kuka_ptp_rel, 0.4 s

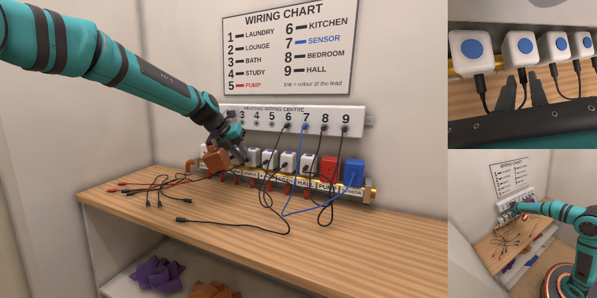R joints 7 11 100 -36 44 -167, 839 -181 130, 43 -46 -78, -9 -88 47, 22. Camera 80 -456 366, 88 41 -25, 42 -91 -2

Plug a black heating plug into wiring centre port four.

PTP_REL {A1 -2.41, A2 -1.80, A3 -0.31, A4 -1.83, A5 16.11, A6 19.32}
